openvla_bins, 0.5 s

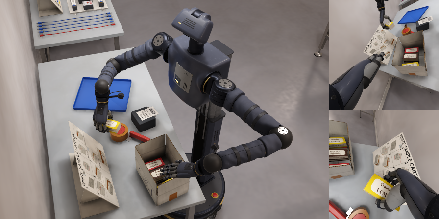R -288 81 1856, 16 52 84, -28 84 -47, 51, tips 15 13 124, 21 79 125, 4 79 125, -13 78 122, -27 75 110. L 88 300 1542, -2 70 72, 92 30 -27, 30, tips 55 -104 74, 27 -144 97, 4 -153 102, -17 -144 98, -40 -122 85. Base. Camera 1648, 2 -70 -71

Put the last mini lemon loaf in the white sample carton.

214 165 99 128 85 85 96 128 128 128 128 128 128 128 128 128 128 128 128 128 128 128 128 128 128 128 128 128 79 128 128 128 128 128 128 128 128 128 128 128 128 128 128 128 128 128 128
